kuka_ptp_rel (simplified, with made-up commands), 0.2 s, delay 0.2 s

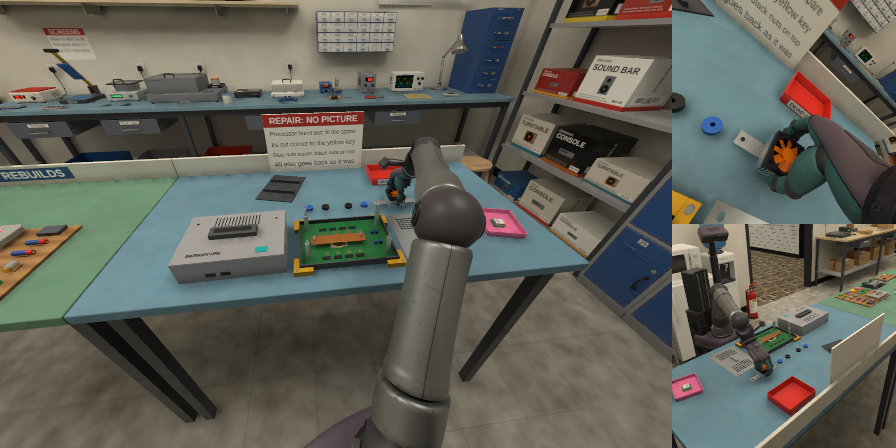R joints 43 42 10 53 8 51 -25, 627 -382 886, 0 0 -100, 96 -29 0, 50, tips 15 14 124, 24 80 125, 7 80 125, -10 42 56, -22 42 51. Torso joints 441. Base. Head -24 37. Camera 22 116 1341, 73 -32 -61, -41 -91 0

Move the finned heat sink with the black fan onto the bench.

GRIP(35.8)
SET_thumb({thumb_x -1.5, thumb_y -12.5, thumb_z 3.2})
SET_index({index_x 0.9, index_y 7.8, index_z 1.5})
SET_middle({middle_x 1.1, middle_y 7.3, middle_z 2.0})
